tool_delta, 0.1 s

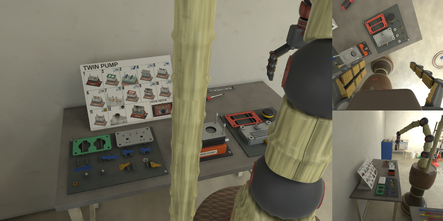R 430 433 786, 0 100 0, 99 0 -12, 132. Base. Camera 1582, 0 59 81, 100 0 0

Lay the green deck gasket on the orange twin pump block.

R501504500500500500500 B512465538
